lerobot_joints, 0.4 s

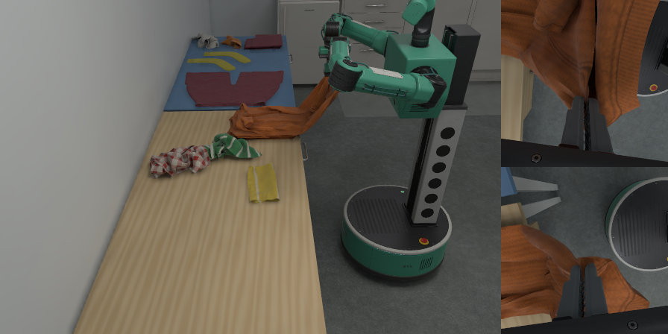R joints 95 56 -75 133 105 -101 -10, 400 -218 1035, 0 1 -100, -100 0 0, 3. L joints 109 21 -90 120 -72 86 9, 400 3 1034, 0 -1 -100, -100 0 0, 3. Torso joints 575. Base. Camera 728 1881 1896, 3 -82 -57, -100 -2 -3
{"right_j1.pos": 95.5, "right_j2.pos": 55.7, "right_j3.pos": -75.1, "right_j4.pos": 133.1, "right_j5.pos": 105.5, "right_j6.pos": -101.4, "right_j7.pos": -10.3, "right_grip.pos": 3, "left_j1.pos": 108.9, "left_j2.pos": 20.9, "left_j3.pos": -90.4, "left_j4.pos": 119.8, "left_j5.pos": -71.8, "left_j6.pos": 86.4, "left_j7.pos": 8.6, "left_grip.pos": 3, "t1.pos": 575.4, "forward.pos": 0.0, "left.pos": 0.0, "turn_left.pos": 0.0}

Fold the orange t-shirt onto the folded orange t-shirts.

{"right_j1.pos": 96.1, "right_j2.pos": 55.7, "right_j3.pos": -74.5, "right_j4.pos": 133.1, "right_j5.pos": 106.4, "right_j6.pos": -101.9, "right_j7.pos": -10.1, "right_grip.pos": 0, "left_j1.pos": 109.4, "left_j2.pos": 20.8, "left_j3.pos": -89.9, "left_j4.pos": 119.8, "left_j5.pos": -71.1, "left_j6.pos": 86.8, "left_j7.pos": 8.8, "left_grip.pos": 0, "t1.pos": 575.5, "forward.pos": 0.1, "left.pos": 0.0, "turn_left.pos": 0.0}
